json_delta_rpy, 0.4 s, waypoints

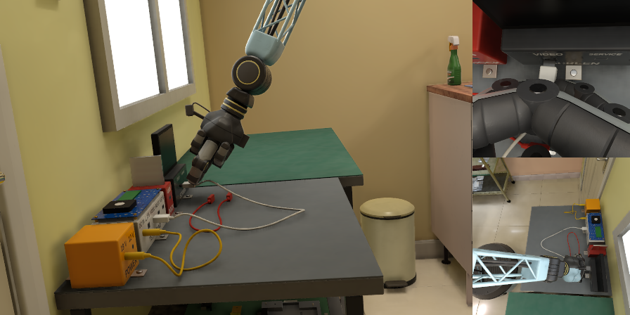R 845 -372 852, 57 -7 -82, -33 -93 -15, 11, tips 0 -23 165, 30 -54 60, 0 11 173, -30 -55 59. Camera 1006 782 1126, -22 -96 -20, -97 24 -10

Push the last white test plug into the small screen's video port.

{"arm": {"position": {"x": 5.6, "y": -2.5, "z": -1.0}, "rotation": {"roll": 0.1, "pitch": -0.1, "yaw": 0.0}, "grip": 0.00, "thumb": {"thumb_x": 0.0, "thumb_y": 10.0, "thumb_z": -5.8}, "index": {"index_x": 0.0, "index_y": 1.0, "index_z": -0.1}, "middle": {"middle_x": 0.0, "middle_y": -15.0, "middle_z": -7.0}, "ring": {"ring_x": 0.0, "ring_y": 0.3, "ring_z": -0.9}}}
